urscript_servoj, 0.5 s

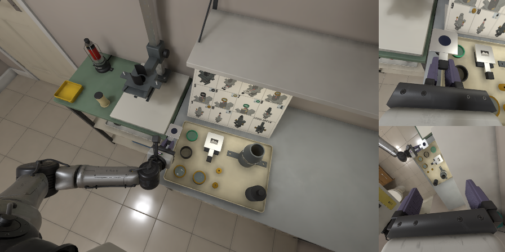R joints 125 6 -92 57 -59 100 -21, 554 18 711, 6 15 -99, 97 -23 2, 94. L joints 7 43 -62 118 -35 -67 -94, 391 199 100, 86 6 -50, 7 -100 0, 18. Torso joints 631. Base. Head 24 66. Camera 214 24 816, 37 17 -91, 41 -91 0
servoj([2.1751, 0.1053, -1.6138, 1.0006, -1.0211, 1.7423, -0.3587]) # right
rq_move(0) # right
servoj([0.1269, 0.7505, -1.0879, 2.0589, -0.6103, -1.1737, -1.6405]) # left
rq_move(207) # left
set_torso([0.631])
set_base([0.000, 0.000, 0.0000])
set_head([0.4198, 1.1518])

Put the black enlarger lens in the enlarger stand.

servoj([2.1747, 0.1056, -1.6141, 1.0019, -1.0213, 1.7420, -0.3582]) # right
servoj([0.0923, 1.0638, -1.0194, 2.0426, -0.5809, -0.9428, -1.4211]) # left
rq_move(255) # left
set_base([0.000, 0.000, -0.0002])
